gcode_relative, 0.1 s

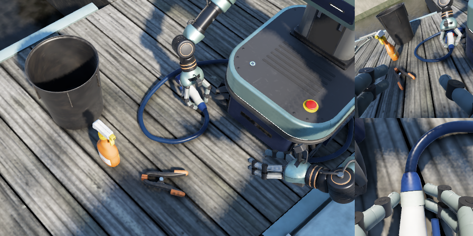R 266 -235 22, 11 48 -87, 95 -29 -5, 32, tips 0 -28 145, 12 22 147, -12 21 145. L 408 131 270, 15 -89 -42, -92 3 -40, 72, tips 0 45 145, 12 -44 146, -12 -43 146. Camera 980 348 1388, -38 -37 -85, -71 71 1

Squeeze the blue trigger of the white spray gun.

T1 G91 G1 X0.0 Y0.0 Z0.0 A0.0 B0.0 C0.0 S46.6
T1 M100 (middle) 0.0 2.0 0.3
T2 G91 G1 X0.0 Y0.0 Z0.0 A0.0 B0.0 C0.0 S72.3
